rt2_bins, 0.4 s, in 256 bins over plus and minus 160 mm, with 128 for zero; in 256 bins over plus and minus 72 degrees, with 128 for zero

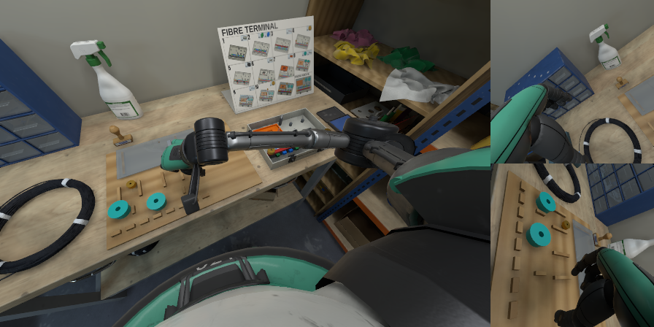R 373 48 976, 28 -12 -95, 44 90 2, 40, tips 15 9 125, 15 84 125, 6 44 74, -10 40 66, -22 39 60. L 361 378 1302, 0 -1 -100, -99 -16 0, 96, tips 15 12 123, 21 -106 124, 4 -106 125, -13 -107 122, -28 -104 102. Base. Head -18 52. Camera 94 -23 1364, 54 -19 -82, -30 -95 2

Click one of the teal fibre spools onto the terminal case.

0 103 191 124 123 121 155 149 128 128 128 128 128 128 128 128 128 128 128 128 128 128 128 128 128 128 128 128 128 0 128 128 128 128 128 128 128 128 128 128 128 128 128 128 128 128 128 128 128 128
